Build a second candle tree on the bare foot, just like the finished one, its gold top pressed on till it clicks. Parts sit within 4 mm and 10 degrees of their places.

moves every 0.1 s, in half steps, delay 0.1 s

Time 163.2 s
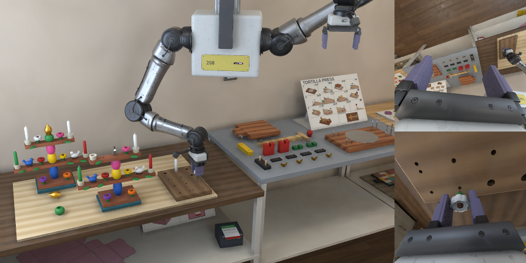C523 R501743698500600499461500592033e431683739 L626586635500600500401500511094e665546707

R456436431500496500500
R451438424500496500500
R446438420500496500500
R444440423499496502500
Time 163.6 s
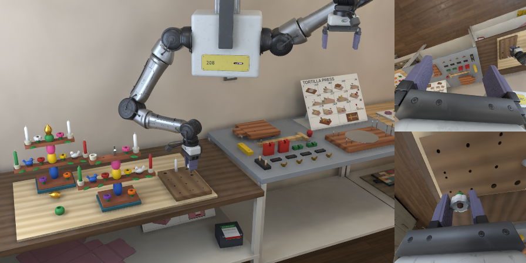C523 R493730686500600500459500591033e425678730 L626587635500600500401500511094e665546707

R435442431
R424444441
R414448451499498502500e451456491
R408450458
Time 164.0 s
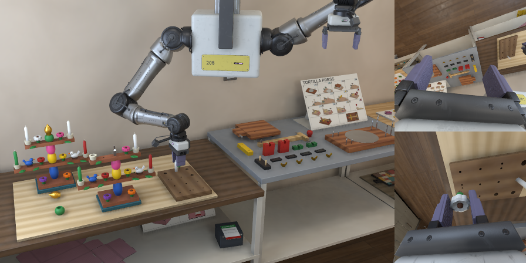C523 R479717671499600499457500590033e416670723 L626586635500600500401500511094e665546707

R404452463500500503500
R401450460
R402450462499500502500
R403450465497500503500
